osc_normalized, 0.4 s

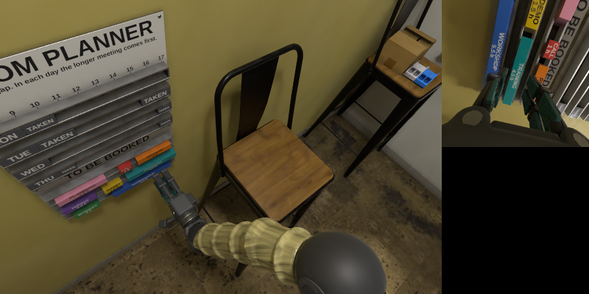R 974 60 817, 95 32 0, 0 0 100, 40. Base. Camera 574 82 1633, 48 -26 -84, -32 -94 11

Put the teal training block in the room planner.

[0.023, 0.010, 0.001, 0.000, 0.000, 0.000, 0.28, 0.000, 0.000, 0.000]
